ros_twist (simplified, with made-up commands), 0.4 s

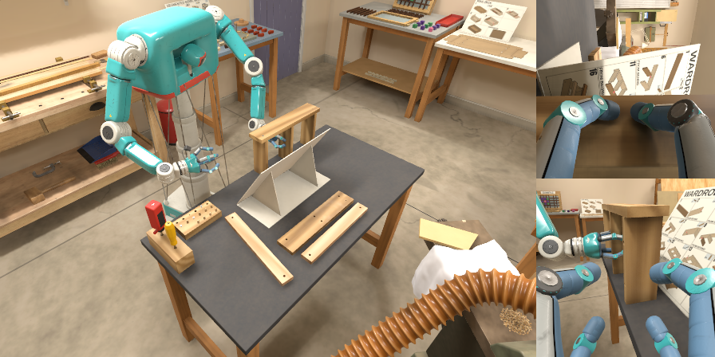R 393 -259 154, 50 87 0, 61 -35 -71, 58, tips 0 -36 123, 35 0 123, 0 35 123, -36 0 123. L 575 74 105, 96 -29 2, 19 67 71, 22, tips 0 15 121, 16 0 122, 0 -20 122, -20 0 122. Base. Camera 1169 -1164 1033, -37 66 -65, 87 49 1

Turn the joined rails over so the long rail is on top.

right_twist: {linear: {x: 0.006, y: -0.044, z: 0.027}, angular: {x: -0.13, y: 0.10, z: 0.00}}
right_gripper: {position: 0.058}
right_thumb: {thumb_x: 0.000, thumb_y: 0.000, thumb_z: 0.000}
right_index: {index_x: 0.000, index_y: 0.000, index_z: 0.000}
right_middle: {middle_x: 0.000, middle_y: 0.000, middle_z: 0.000}
right_ring: {ring_x: 0.000, ring_y: 0.000, ring_z: 0.000}
left_twist: {linear: {x: -0.002, y: 0.001, z: -0.006}, angular: {x: 0.00, y: 0.00, z: 0.00}}
left_gripper: {position: 0.011}
left_thumb: {thumb_x: -0.003, thumb_y: 0.065, thumb_z: 0.043}
left_index: {index_x: 0.100, index_y: 0.005, index_z: 0.102}
left_middle: {middle_x: -0.008, middle_y: -0.105, middle_z: 0.105}
left_ring: {ring_x: -0.100, ring_y: 0.008, ring_z: 0.090}
cmd_vel: {linear: {x: 0.000, y: 0.000}, angular: {z: 0.000}}
